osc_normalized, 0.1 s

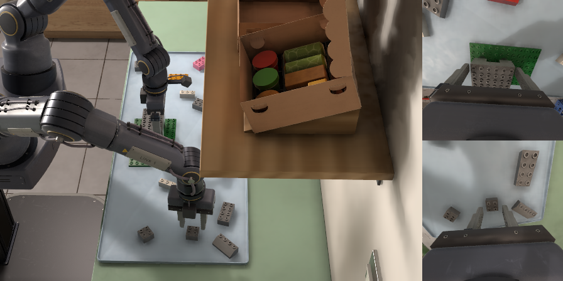R 566 -331 57, 1 1 -100, 99 -12 0, 43. L 451 32 69, 0 0 -100, 1 -100 0, 106. Base. Camera 646 -1363 1449, -2 69 -72, 100 3 -1

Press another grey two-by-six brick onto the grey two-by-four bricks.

[0.000, 0.000, 0.000, 0.000, 0.000, 0.000, 0.21, -0.001, -0.002, 0.004, 0.000, 0.000, 0.000, -0.94, 0.000, 0.000, 0.000]
